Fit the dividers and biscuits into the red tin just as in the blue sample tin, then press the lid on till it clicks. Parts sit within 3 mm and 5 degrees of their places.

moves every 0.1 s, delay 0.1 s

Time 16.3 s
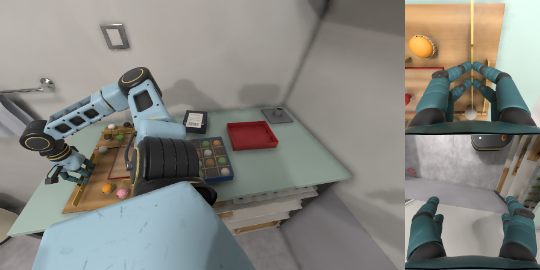C545 R618580222500600500464500593112t519434631i519566631m481566631r481434631e587536153 L386627323500600500401500488000t519506630i519493631m481493631r481507630e454551350 E570544

L531465512500508500500e533458504
L549474520500513499500
L566484527500518499500
L576489531500520499500
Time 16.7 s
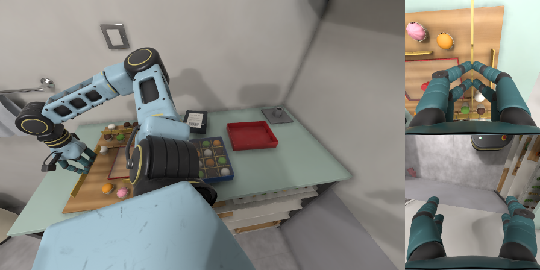C545 R618580222500600500464500593112t519434631i519566631m481566631r481434631e587536153 L394614327499600501400499495000t519506630i519493631m481493631r481507630e464538351 E570544

L581493532499522499500
L582494533499522499500
L582495534499522499500
L581496534499522499500
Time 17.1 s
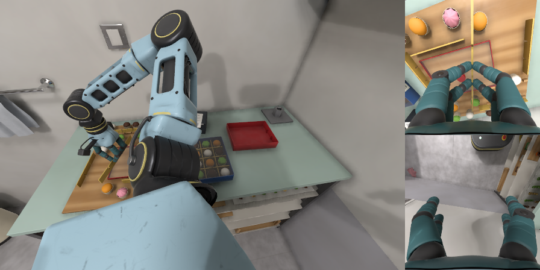C545 R618580222500600500464500593112t519434631i519566631m481566631r481434631e586536153 L419611338499600501402499518000t519506630i519493631m481493631r481507630e487521347 E570544

L579496533500522499500
L578497533500522498500
L579498531500521498500
L580499531500521499500
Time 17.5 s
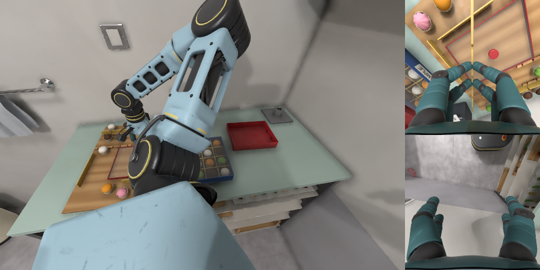C545 R618580222500600500464500593112t519434631i519566631m481566631r481434631e586536153 L445610350499600500409499542000t519506630i519493631m481493631r481507630e509515336 E570544

L582500530500522499500
L582500531500522499500
L582501532500522498500
L582502533500522498500
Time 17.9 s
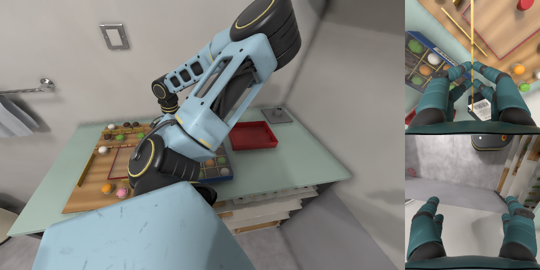C545 R618580222500600500464500593112t519434631i519566631m481566631r481434631e586536153 L472610361499600500422499562000t519506630i519493631m481493631r481507630e525515323 E570544

L582503533500522498500
L583504533500521498500
L582505533500521499500
L581505532501521499500
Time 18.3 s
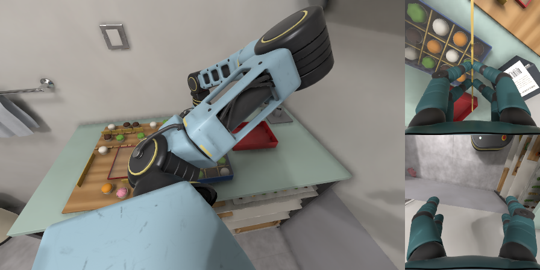C545 R618580222500600500464500593112t519434631i519566631m481566631r481434631e586536153 L498611373499600500440500580000t519506630i519493631m481493631r481507630e534520315 E570544

L581507533501521498500e510520503
L582508533501521498500e507523510
L583509533500522498500e504527516
L582509532501521498500e502531521
